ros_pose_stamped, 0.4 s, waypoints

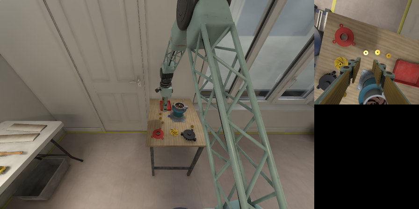R 824 145 201, 1 0 -100, 99 16 1, 41. Base. Camera 66 210 830, 79 0 -61, 0 -100 0
pose: {position: {x: 0.8236, y: 0.1452, z: 0.2012}, orientation: {x: 0.650, y: 0.760, z: 0.005, w: 0.003}}
gripper: {position: 0.0410}
base: {forward: 0.0000, left: 0.0000, turn_left: 0.000}

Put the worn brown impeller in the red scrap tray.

pose: {position: {x: 0.8696, y: 0.0640, z: 0.2547}, orientation: {x: 0.650, y: 0.760, z: 0.001, w: -0.001}}
gripper: {position: 0.0342}
base: {forward: 0.0000, left: -0.0002, turn_left: 0.000}
